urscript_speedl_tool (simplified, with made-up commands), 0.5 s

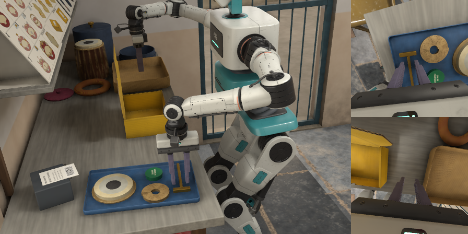R -206 641 1771, 1 100 1, -15 -1 99, 34. L -34 776 1058, 0 100 0, -100 0 -9, 34. Base. Camera 803, -3 46 89, 100 6 0

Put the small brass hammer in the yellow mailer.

right: speedl(in_tool([0.000, 0.000, 0.000, 0.00, 0.00, 0.00]), a=5)
right: rq_move(188)
left: speedl(in_tool([0.000, 0.000, 0.014, 0.00, 0.00, 0.00]), a=5)
left: rq_move(255)
set_base([0.000, 0.000, 0.000])
